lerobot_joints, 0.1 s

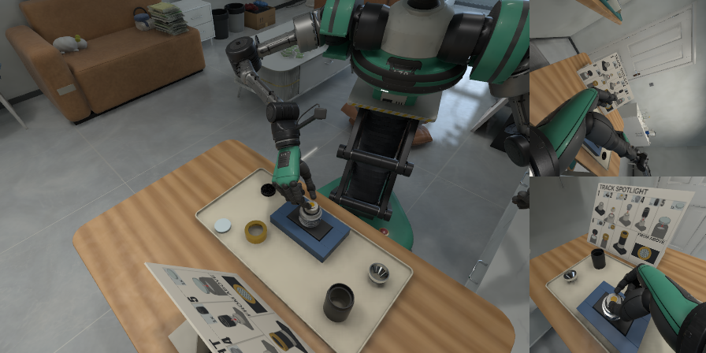R joints 68 60 -67 114 58 -44 69, 545 -106 121, 0 56 -83, 100 -1 -1, 8, tips 15 31 124, 15 64 125, 6 44 74, -10 40 66, -21 39 59. L joints 15 32 24 118 97 -64 70, 495 239 334, 12 -98 17, -95 -6 32, 96, tips 15 12 123, 21 -106 124, 4 -106 125, -13 -107 122, -28 -104 102. Torso joints 204. Base. Camera 991 11 667, -62 -33 -71, -44 90 -3
{"right_j1.pos": 67.7, "right_j2.pos": 60.2, "right_j3.pos": -67.3, "right_j4.pos": 113.8, "right_j5.pos": 58.3, "right_j6.pos": -44.5, "right_j7.pos": 69.2, "right_grip.pos": 8, "right_thumb_x.pos": 14.9, "right_thumb_y.pos": 30.9, "right_thumb_z.pos": 124.0, "right_index_x.pos": 15.1, "right_index_y.pos": 63.9, "right_index_z.pos": 125.3, "right_middle_x.pos": 6.4, "right_middle_y.pos": 43.9, "right_middle_z.pos": 73.8, "right_ring_x.pos": -9.7, "right_ring_y.pos": 40.3, "right_ring_z.pos": 66.1, "right_little_x.pos": -21.0, "right_little_y.pos": 38.7, "right_little_z.pos": 59.3, "left_j1.pos": 15.0, "left_j2.pos": 32.3, "left_j3.pos": 23.6, "left_j4.pos": 118.4, "left_j5.pos": 97.1, "left_j6.pos": -64.5, "left_j7.pos": 70.2, "left_grip.pos": 100, "left_thumb_x.pos": 15.0, "left_thumb_y.pos": 12.0, "left_thumb_z.pos": 123.1, "left_index_x.pos": 21.1, "left_index_y.pos": -105.6, "left_index_z.pos": 124.2, "left_middle_x.pos": 4.0, "left_middle_y.pos": -106.2, "left_middle_z.pos": 125.3, "left_ring_x.pos": -12.6, "left_ring_y.pos": -106.9, "left_ring_z.pos": 121.5, "left_little_x.pos": -28.1, "left_little_y.pos": -104.4, "left_little_z.pos": 102.2, "t1.pos": 204.4, "forward.pos": 0.0, "left.pos": 0.0, "turn_left.pos": 0.0}

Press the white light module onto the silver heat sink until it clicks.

{"right_j1.pos": 67.3, "right_j2.pos": 60.1, "right_j3.pos": -67.5, "right_j4.pos": 113.7, "right_j5.pos": 57.8, "right_j6.pos": -44.1, "right_j7.pos": 69.3, "right_grip.pos": 0, "right_thumb_x.pos": 15.5, "right_thumb_y.pos": 35.4, "right_thumb_z.pos": 123.9, "right_index_x.pos": 15.7, "right_index_y.pos": 59.3, "right_index_z.pos": 124.7, "right_middle_x.pos": 6.3, "right_middle_y.pos": 43.3, "right_middle_z.pos": 74.4, "right_ring_x.pos": -9.7, "right_ring_y.pos": 40.3, "right_ring_z.pos": 65.1, "right_little_x.pos": -20.8, "right_little_y.pos": 38.7, "right_little_z.pos": 59.4, "left_j1.pos": 15.0, "left_j2.pos": 32.3, "left_j3.pos": 23.6, "left_j4.pos": 118.4, "left_j5.pos": 97.1, "left_j6.pos": -64.4, "left_j7.pos": 70.2, "left_grip.pos": 100, "left_thumb_x.pos": 15.0, "left_thumb_y.pos": 12.0, "left_thumb_z.pos": 123.1, "left_index_x.pos": 21.1, "left_index_y.pos": -105.6, "left_index_z.pos": 124.2, "left_middle_x.pos": 4.0, "left_middle_y.pos": -106.2, "left_middle_z.pos": 125.3, "left_ring_x.pos": -12.6, "left_ring_y.pos": -106.9, "left_ring_z.pos": 121.5, "left_little_x.pos": -28.1, "left_little_y.pos": -104.4, "left_little_z.pos": 102.2, "t1.pos": 204.4, "forward.pos": -0.2, "left.pos": 0.0, "turn_left.pos": 0.0}
